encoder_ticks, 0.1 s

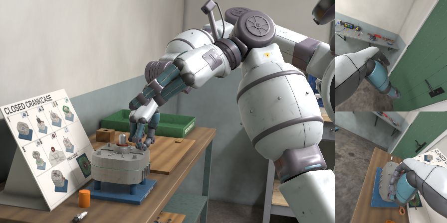R joints 138 34 -121 107 108 -31 -10, 678 28 985, 0 -1 -100, 31 95 -1, 0, tips 24 44 133, 29 69 136, 9 54 83. L joints 37 56 33 139 25 -115 109, 532 590 1232, 79 5 -61, 9 -100 4, 68, tips 21 2 153, 21 -118 155, 9 -54 93. Torso joints 438. Base. Camera 272 1553 1380, 21 -96 -17, -97 -23 7
3616,2430,675,3266,3281,1692,1936,0,24,44,133,29,69,136,9,54,83,2465,2687,2427,3625,2336,737,3283,68,21,2,153,21,-118,155,9,-54,93,438,0,0,2048

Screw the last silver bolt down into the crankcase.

3620,2428,670,3270,3273,1698,1950,0,24,44,133,29,71,136,9,54,83,2465,2687,2428,3625,2336,737,3283,68,21,2,153,21,-118,154,9,-54,93,438,0,0,2048
